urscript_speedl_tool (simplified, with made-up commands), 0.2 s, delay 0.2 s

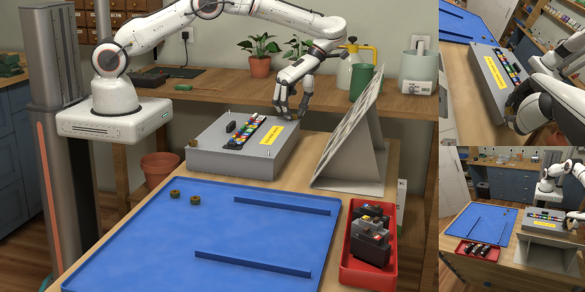R 238 504 1589, 0 100 -1, -96 -1 -27, 17, tips 21 46 176, 33 85 178, 8 84 176, -14 61 80, -31 59 72. Base. Camera 599, -1 36 93, 100 2 0

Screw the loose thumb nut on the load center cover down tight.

speedl(in_tool([0.002, 0.000, 0.001, 0.02, 0.02, -1.31]), a=5)
rq_move(216)
set_thumb([0.000, -0.016, 0.001])
set_index([0.001, 0.008, 0.000])
set_middle([0.000, 0.006, 0.001])
set_ring([0.000, 0.000, 0.000])
set_little([0.000, 0.000, 0.000])
set_base([0.000, 0.000, 0.00])
